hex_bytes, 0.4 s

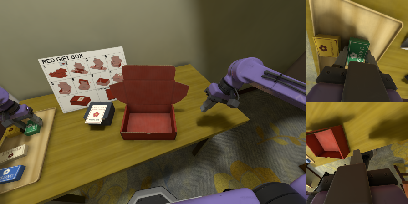R 229 422 337, -34 94 -1, 94 34 -1, 0. L -625 545 326, 1 100 1, 91 -1 42, 53. Base. Camera 568, 0 75 66, 100 0 0

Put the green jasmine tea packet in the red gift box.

800800800800800800FF280180A7078008008007AD800800800
